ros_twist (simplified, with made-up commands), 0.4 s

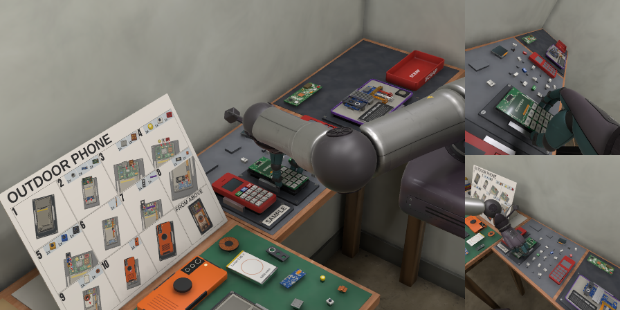R 456 62 34, 0 0 -100, 0 -100 0, 50, tips 15 15 124, 24 80 125, 6 80 125, -10 43 56, -22 42 51. Base. Camera -335 1189 1071, 52 -62 -58, -78 -63 -2

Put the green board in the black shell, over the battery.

twist: {linear: {x: 0.000, y: 0.000, z: 0.000}, angular: {x: 0.00, y: 0.00, z: 0.00}}
gripper: {position: 0.058}
thumb: {thumb_x: -0.002, thumb_y: -0.037, thumb_z: 0.003}
index: {index_x: 0.001, index_y: 0.024, index_z: 0.001}
middle: {middle_x: 0.000, middle_y: 0.025, middle_z: 0.002}
ring: {ring_x: 0.000, ring_y: 0.000, ring_z: 0.000}
little: {little_x: 0.000, little_y: 0.000, little_z: 0.000}
cmd_vel: {linear: {x: 0.000, y: 0.000}, angular: {z: 0.000}}
